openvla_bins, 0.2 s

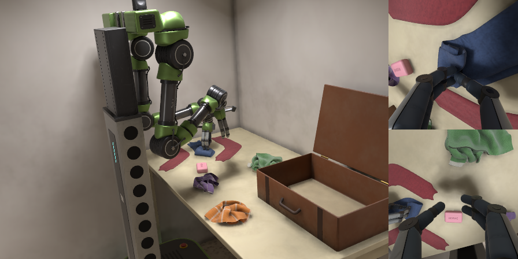R 147 19 1904, 24 89 38, 14 35 -92, 30, tips 0 -24 145, 12 23 146, -12 23 146. L 69 100 2164, -7 99 -8, 37 10 92, 0, tips 0 10 144, 12 -2 146, -12 -1 146. Base. Camera 815, -9 -95 -31

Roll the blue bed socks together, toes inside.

128 128 128 128 128 128 61 128 128 128 128 128 128 128 128 128 128 128 128 128 128 128 1 128 128 128 128 128 128 128 128 128 128 128 128
